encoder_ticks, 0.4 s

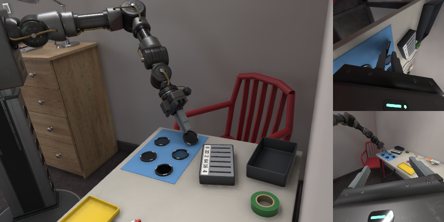R joints 53 35 -38 107 -52 20 -129, 520 -46 1068, 2 99 -12, 97 1 25, 110. L joints -9 93 -27 96 -11 -10 10, 483 668 827, 69 11 -72, 71 11 69, 15. Torso joints 681. Camera 1215 363 1260, -86 29 -42, 36 93 -10
2656,2443,1620,3265,1460,2275,585,110,1949,3111,1738,3142,1924,1933,2164,15,681

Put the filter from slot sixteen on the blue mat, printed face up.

2657,2443,1620,3264,1460,2275,585,110,1947,3106,1734,3141,1930,1931,2159,20,681
